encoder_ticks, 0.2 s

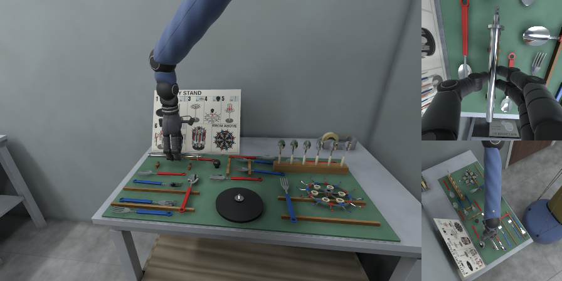R joints 86 14 -126 80 -53 1 -22, 800 -50 72, 0 0 -100, -100 -1 0, 11, tips 0 -16 176, 15 17 178, -15 17 178. Torso joints 909. Base. Camera 76 -320 504, 88 16 -44, 15 -99 -5
3024,2207,612,2956,1448,2065,1793,11,0,-16,176,15,17,178,-15,17,178,909,0,0,2048

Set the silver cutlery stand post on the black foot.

3029,2208,615,2959,1442,2069,1794,0,0,9,162,15,-5,168,-15,-5,168,909,0,0,2048
